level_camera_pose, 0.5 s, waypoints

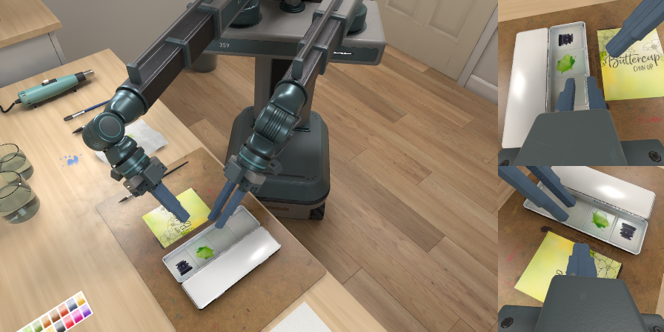R -140 692 442, 60 71 -36, -51 0 -86, 0. L -64 692 434, -50 71 -50, -64 9 77, 16. Camera 735, 0 76 64, 100 -1 0
R465673360560571464449500414000 L484673358450571450436509577016

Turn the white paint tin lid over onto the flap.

R467675359557574466449499414000 L481677360453579460436500577016
